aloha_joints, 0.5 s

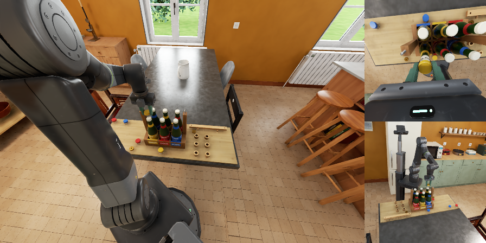R joints 37 21 95 0 64 18, 346 -298 298, 0 0 -100, -82 -58 0, 34. Torso joints 484. Base. Head -49 48. Camera -118 -60 763, 44 -50 -74, -75 -66 0
[0.647, 0.361, 1.662, 0.002, 1.118, 0.306, 0.31, 0.484, 0.000, 0.000, 0.000, -0.853, 0.838]

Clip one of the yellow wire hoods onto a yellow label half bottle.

[0.645, 0.402, 1.702, 0.002, 1.037, 0.308, 0.19, 0.484, 0.000, 0.000, 0.000, -0.850, 0.837]
